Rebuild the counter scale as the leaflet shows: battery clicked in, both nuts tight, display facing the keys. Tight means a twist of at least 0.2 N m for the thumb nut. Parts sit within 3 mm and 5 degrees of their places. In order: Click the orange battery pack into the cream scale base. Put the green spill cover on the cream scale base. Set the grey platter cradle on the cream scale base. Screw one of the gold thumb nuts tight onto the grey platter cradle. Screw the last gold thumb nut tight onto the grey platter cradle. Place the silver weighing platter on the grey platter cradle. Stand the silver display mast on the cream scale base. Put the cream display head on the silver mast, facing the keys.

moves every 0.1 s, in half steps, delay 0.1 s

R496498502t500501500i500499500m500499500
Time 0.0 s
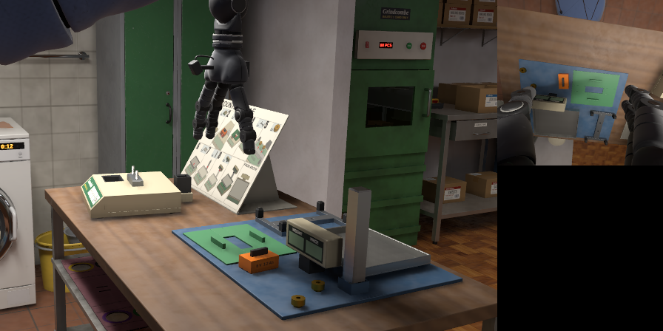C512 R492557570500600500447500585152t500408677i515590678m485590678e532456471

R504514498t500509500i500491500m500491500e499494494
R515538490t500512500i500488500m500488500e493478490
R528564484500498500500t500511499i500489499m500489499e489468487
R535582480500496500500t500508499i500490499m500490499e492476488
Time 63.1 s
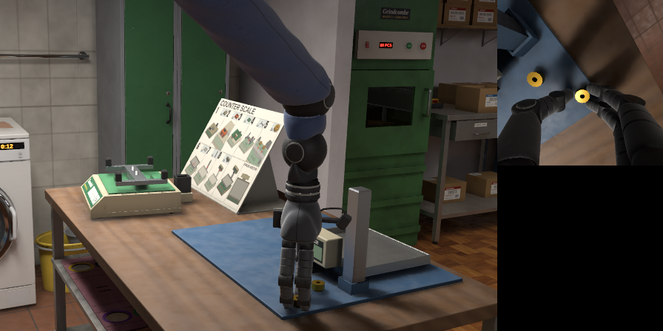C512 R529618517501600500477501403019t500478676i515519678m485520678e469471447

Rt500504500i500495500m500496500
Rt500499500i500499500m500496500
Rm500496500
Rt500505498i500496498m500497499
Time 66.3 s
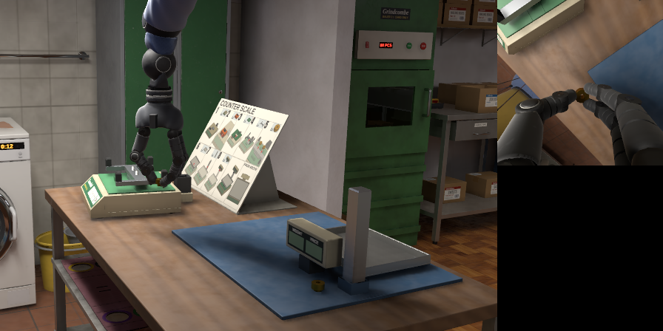C512 R452589617501600500599499484011t500483675i515516678m485516677e485456523

R454494601502462499500e484494602
R456492600502462499500e478496600
R456492600500462500500e474498600
R457492602500460500500e469498600
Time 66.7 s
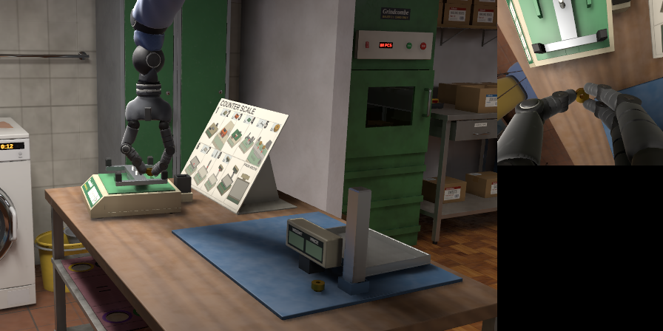C512 R442588641501600500599499517011t500483675i515516678m485516677e479454553

R458490599500462500500e466496597
R465494582500468500500e469494580
R469496564503476501500e463464574
R473496558503480501500e445412588
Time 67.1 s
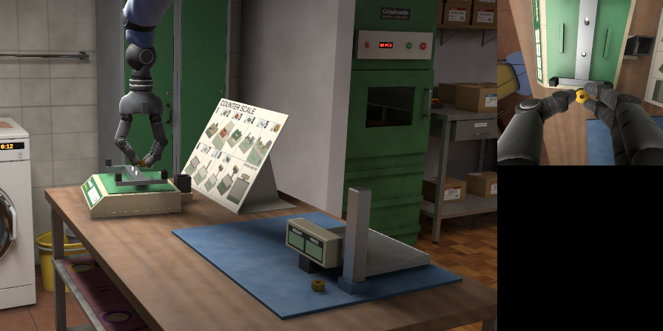C512 R435588658500600499592500538011t500483675i515516678m485516677e474452568

R475496557502480499500e427398601
R474500560502482499500e426424595
R478506551500490500500t500520491i500481492e443460571
R487510531e470490539
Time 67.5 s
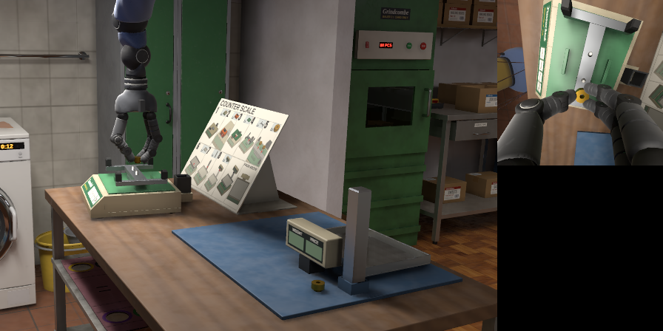C512 R429589671501600499586500551011t500483675i515516678m485516677e457433592

R495508512e492508515
R498506501503500501500
hold
R496498500
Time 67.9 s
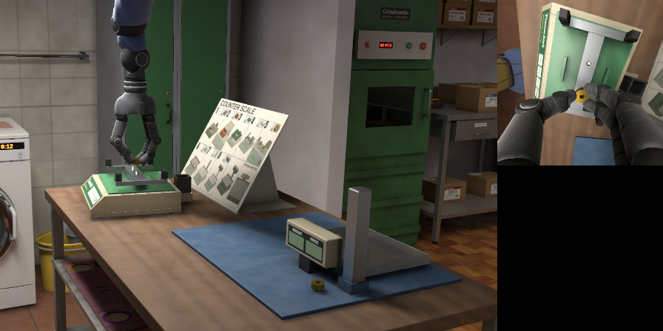C512 R429591673500600500586500551011t500483675i515516678m485516677e456433593

hold
R496498502
hold
hold
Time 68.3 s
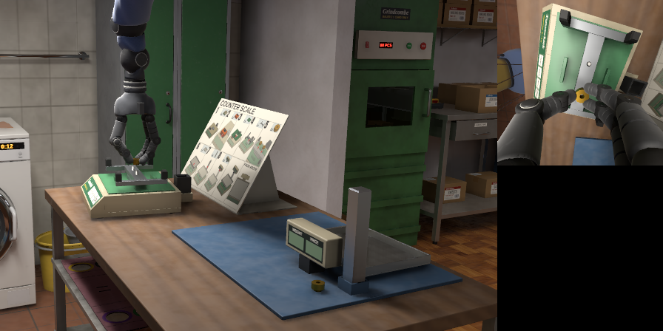C512 R429590673500600500586500551011t500483675i515516678m485516677e456433593

hold
hold
hold
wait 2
R497502499
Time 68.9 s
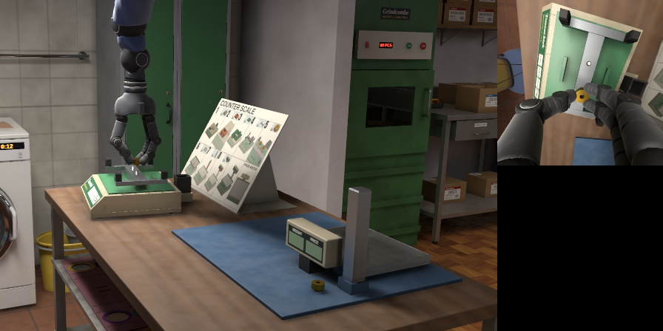C512 R429590673500600500586500551011t500483675i515516678m485516677e456433593

R498506501499498498500e491504513
R498508501e489502514
R496506502e494506510
R496508500e498508505
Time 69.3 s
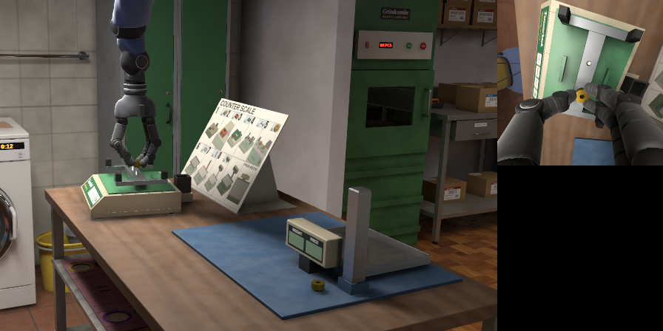C512 R429592673501600500586499551011t500483675i515516678m485516677e454433595

R496508500
R498508501
R498506501
R498506501
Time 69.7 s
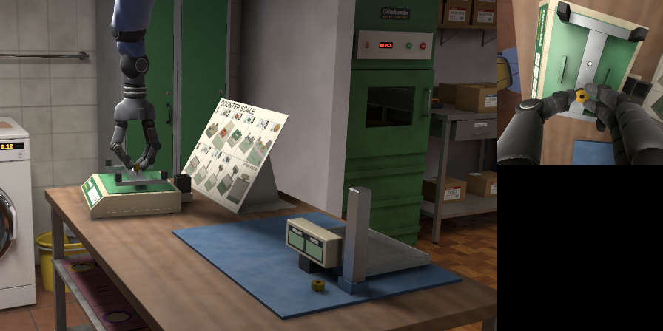C512 R429594673501600500586499551011t500483675i515516678m485516677e454434596

R496508500
R496508500
R496508502
R498498501
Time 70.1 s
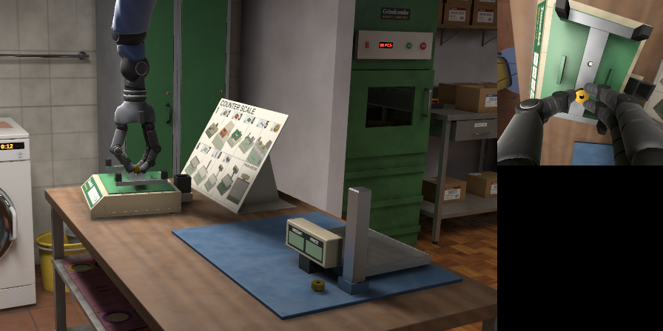C512 R429596673501600500586499551011t500482675i515515677m485516677e454436596

R496496502
hold
hold
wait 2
R496498502498520501500
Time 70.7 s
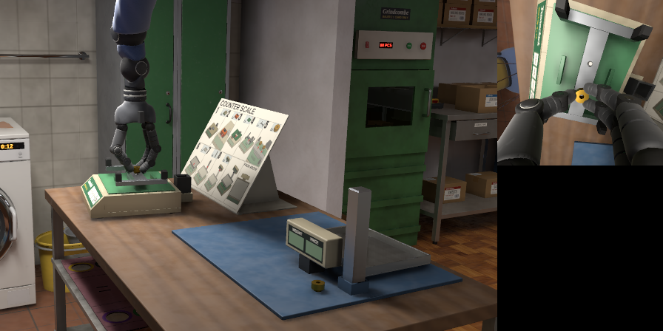C512 R429596673501600500586499551011t500482676i515515677m485516677e454436596

R496498502498542501500
R497498504500570500500
R497498504500592500500
R498498505500602500500
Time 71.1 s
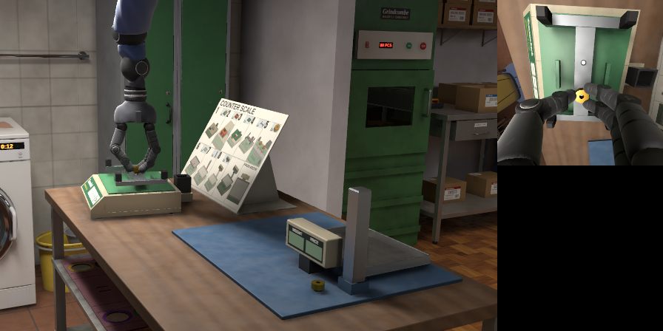C512 R429596673500600500599500516011t500482676i515515677m485516677e458442593

R498498505500604500500e519546484
R500498504499604498500
R500498504499604498500
R502498504502604499500
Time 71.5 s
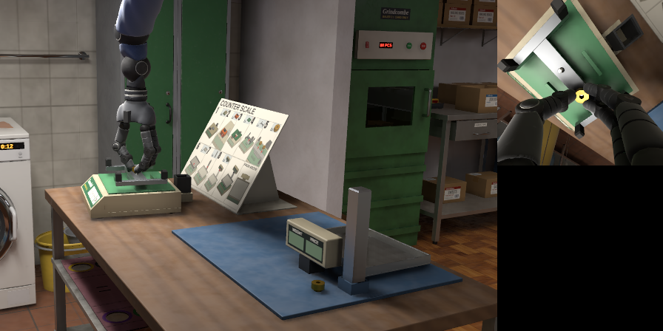C512 R429596674500600499582499443011t500482676i515515677m485516677e462452589

R502500504502604499500
R504500503500604500500
R503498501499604498500
R503500501499606498500e509544487
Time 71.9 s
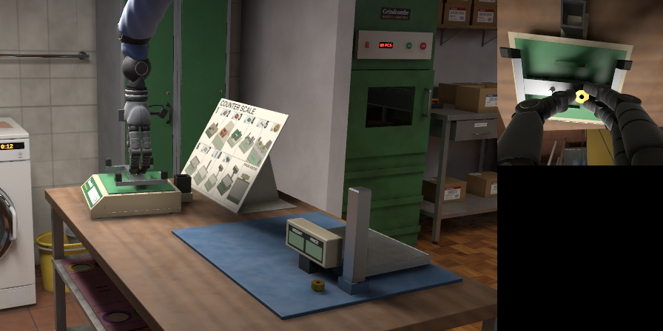C512 R429596674500600500529500404011t500482676i515515677m485516677e465460585

R504500500499606498500
R504500498499604498500t500520491i500483493m500483492
R504498498501600497500
R503500496502600499500e508538485
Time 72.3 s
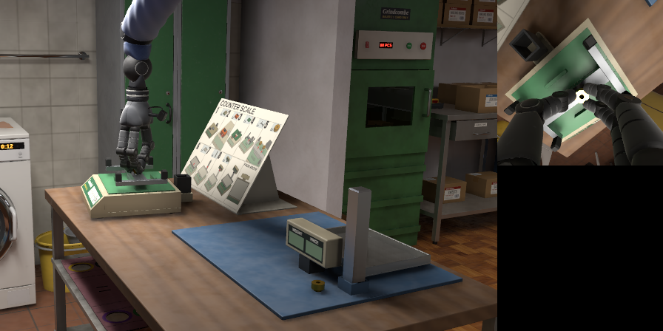C512 R430596674500600499453499411011t500482676i515515677m485516677e467469582

R503500496500600500500
R502498495499600498500
R500500496499600498500
R499500494499600498500
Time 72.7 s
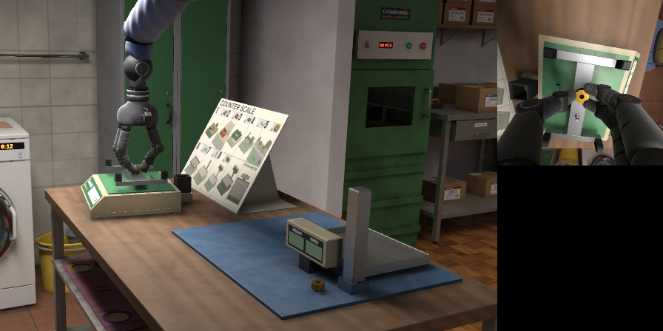C512 R430596673500600500403500475011t500482676i515515677m485516677e469478578

R499500494499598498500
R499500494499598498500e498532492
R497500495499600498500
R497500495499600498500
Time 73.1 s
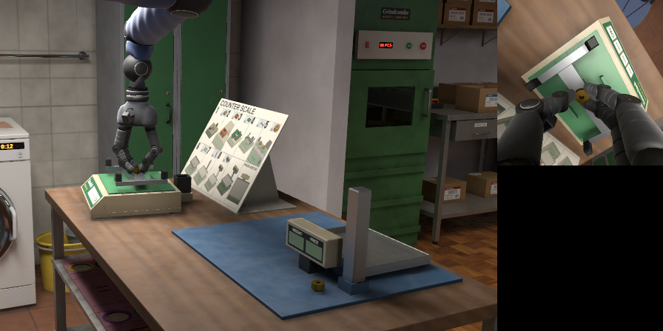C512 R430596673500600500411500546011t500482676i515515677m485516677e469485576

R496500496500600500500e499528494
R496500496500600500500
R494500496499598498500e496516502
R495500498499592498500e497492508
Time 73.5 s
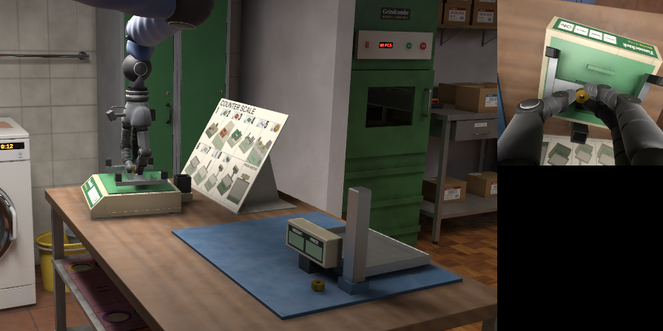C512 R430596673500600500457500590011t500482676i515515677m485516677e469490574

R495500498499590498500
R495500498499592498500e496514502
R496500500500596500500
R494500501500598500500
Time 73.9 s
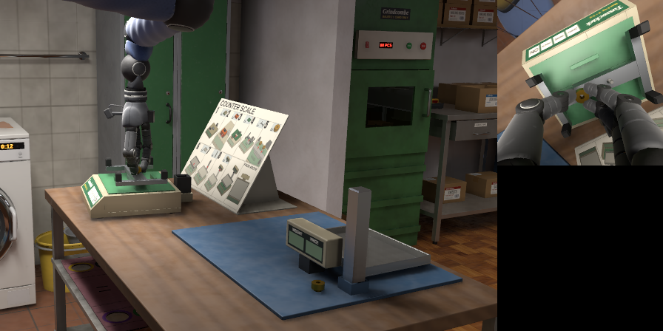C512 R429596673500600500524500597011t500482676i515515677m485516677e468490575

R494500501500596500500e495518503
R496500502499584498500e496502506
R496500502499548498500
hold
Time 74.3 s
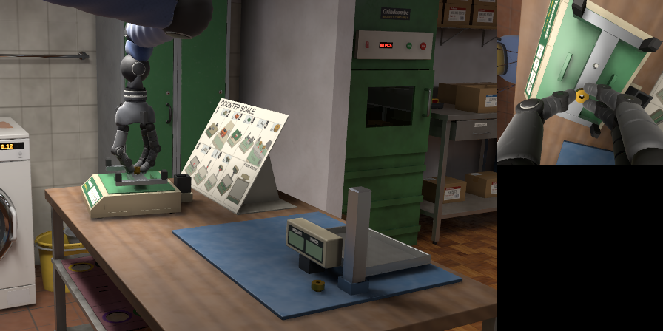C512 R429596673501600500583499556011t500482676i515515677m485516677e468493575

hold
R497498499498488501500t500518492i500484493m500485494e501480506
R500498500498472501500t500508497i500493498m500493498e504456509
R502498499500442500500t500499500i500501500m500501500
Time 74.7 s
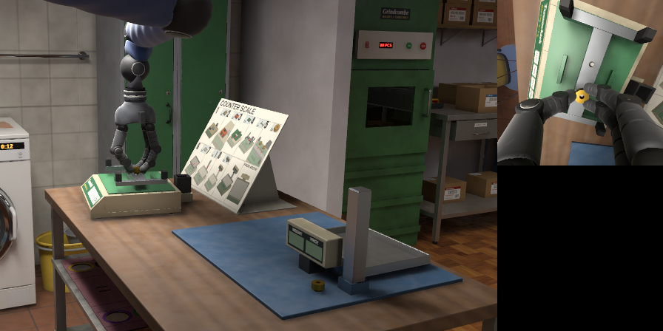C512 R429596673500600500581500559011t500482676i515515677m485516677e468489576

R502496499500414500500t500499500i500502500m500502500e504462504
R502496499500400500500t500498500i500503500m500503500
R500496500500398500500t500497500i500503500m500504500
R499496498498398501500t500496500i500507500m500506501e500466509
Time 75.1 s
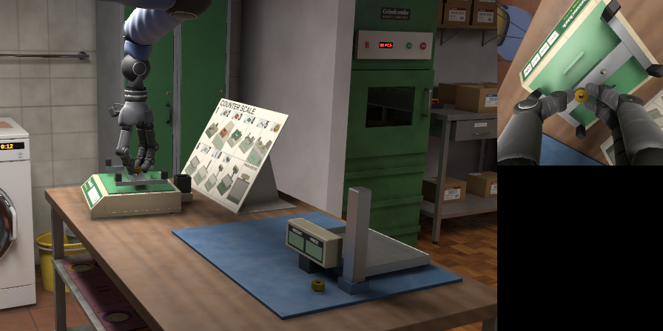C512 R430596673500600500541500591017t500478676i515518678m485518677e469483577

R498496501500400500500t500495500i500507500m500506501
R498496501500400500500t500497500i500505500m500504501
R498496501500400500500i500502500e496468511
R499496503500400500500
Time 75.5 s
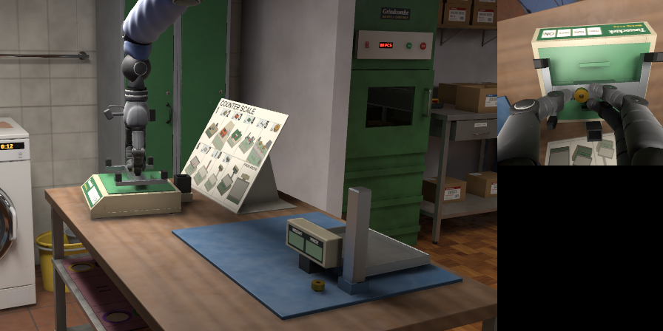C512 R430596673501600500468500595028t500474676i515525678m485524678e469476578

R498498501498402501500i500499500e495462512
R496498502498402501500
R497496504500400500500
R499496503501400502500e495462512
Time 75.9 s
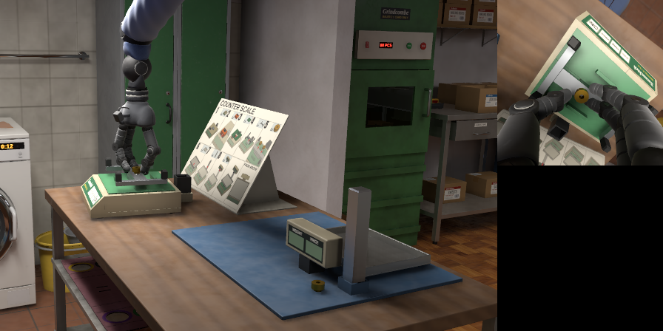C512 R430596673501600499408501540028t500474676i515525678m485524678e467466582

R497498499501404502500
R498496501500408500500e496476509
R496496502500412500500
R496498502500412500500
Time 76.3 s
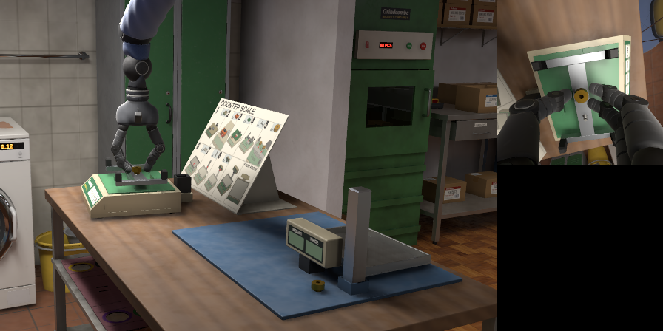C512 R430596673500600500404500471028t500474676i515525678m485524678e466459584

R496498502500404500500
R496498502500400500500
R496496502500398500500e485460519
R496496500500396500500
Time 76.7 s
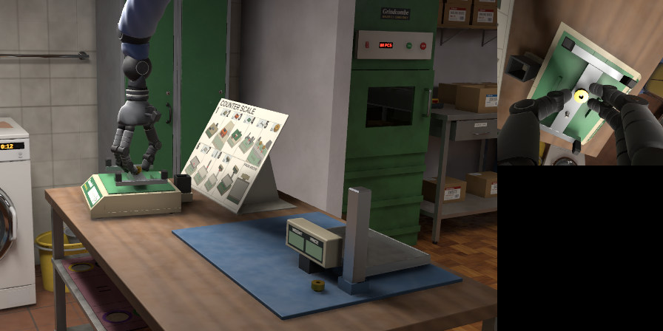C512 R430596673500600500439500421028t500474676i515525678m485524678e464454587

R496496500501396502500e479456521
R496498500501396502500
R496496500500396500500
R498496501500396500500
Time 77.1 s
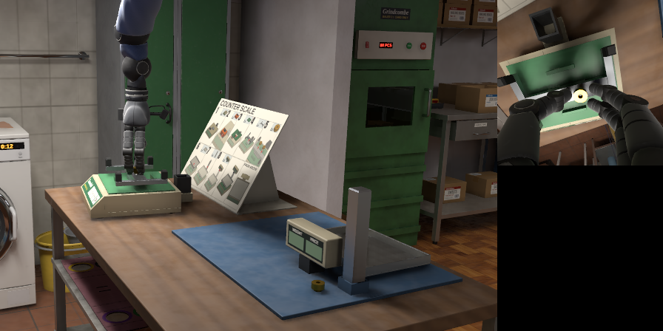C512 R430596673500600500521500402028t500474676i515525678m485524678e458441593

R496498500500396500500e470458529
R497498499500394500500
R496496500500392500500
R497498499501392502500
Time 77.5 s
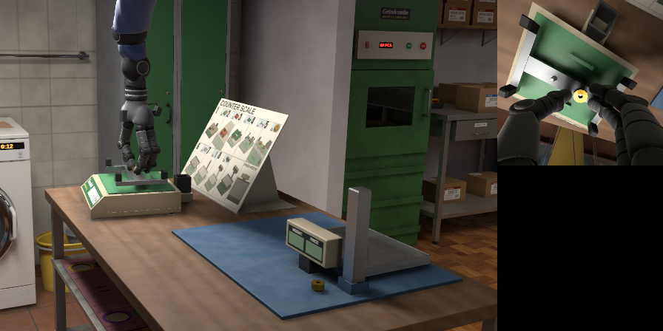C512 R430596673501600500578499437028t500474676i515525678m485524678e453434597

R497498499501392502500e460460531
R499498498500392500500
R497498499500408500500
R497498499500448500500e491498509
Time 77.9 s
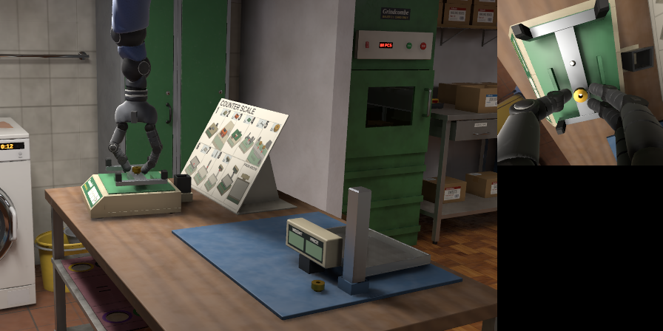C512 R430596673500600500599500513028t500474676i515525678m485524678e444424604

R497498499500480500500
R498498501
hold
R497498499500500500500
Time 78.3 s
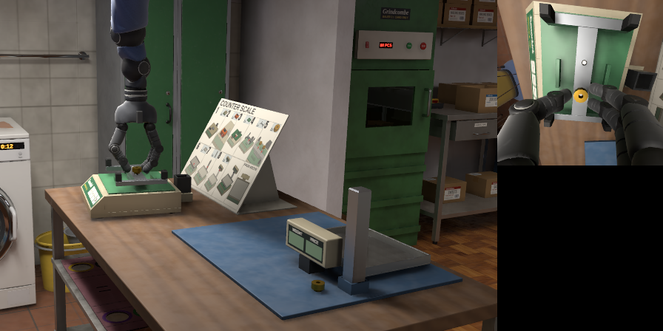C512 R430596673500600500593500537028t500474676i515525678m485524678e442423605

hold
hold
R495496503500506500500t500504500i500495500m500495500e514518493
R493496504500514500500e522526487
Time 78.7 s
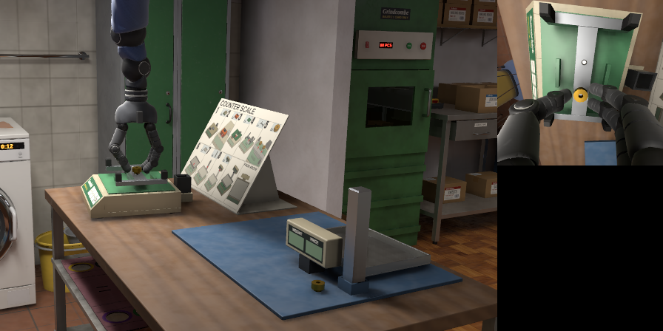C512 R429596673500600500593500536027t500475676i515524678m485524678e443424604

R496498500500526500500t500504500i500495500m500495500e522528487
R496498500500540500500t500504500i500495500m500495500
R495498503499568498500t500504500m500501500
R497498504499594498500t500502499i500499499m500498499
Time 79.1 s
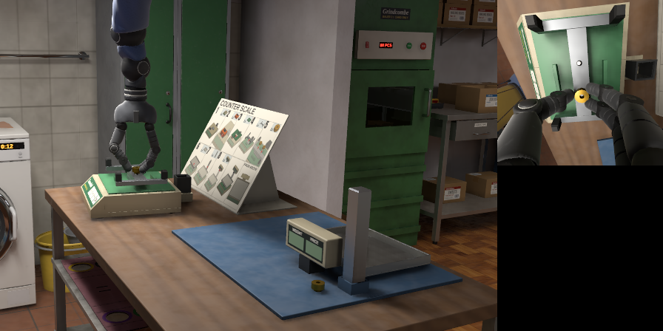C512 R429596673500600500600500504016t500480676i515518678m485520679e448429601

R497500504500606500500t500508497i500495498m500492497
R499500503500606500500t500514494i500490496m500485495
R499498503499606498500t500518492i500486495m500482493
R501498502499608498500i500488495e526550480
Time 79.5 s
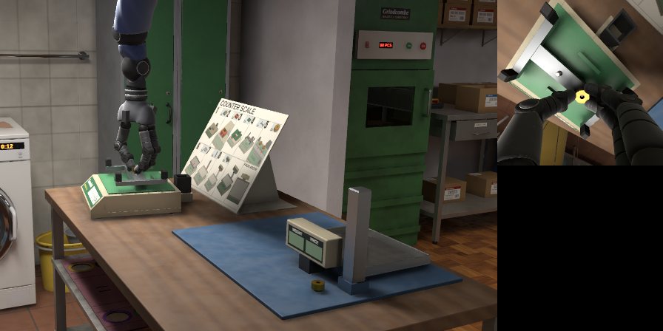C512 R429596674500600500580500440013t500482675i515515677m485519678e455437596

R501498502499608498500t500518493m500483494
R500498500500608500500i500489496
R500498500500606500500t500517493i500490497
R499498498499604498500e518548482
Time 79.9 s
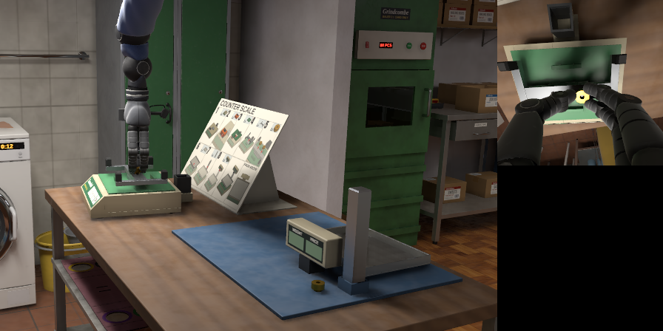C512 R430596674500600500512500401012t500482676i515514677m485518678e461447590

R499498498499602498500t500515494i500491497m500485495
R499500498499602498500t500514494i500493497m500486495
R499500498499602498500t500512495i500494497m500487495e515544481
R498498496499602498500i500494498
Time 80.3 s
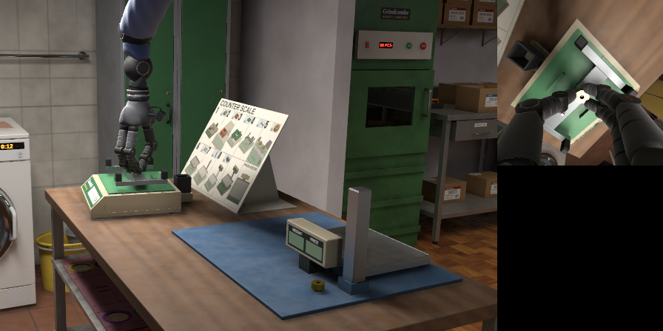C512 R430596674500600500433500426012t500482676i515515677m485518678e466459585

R498500496499602498500m500487495
R498500496500602500500e511544481
R496500497500602500500
R496500497499600498500
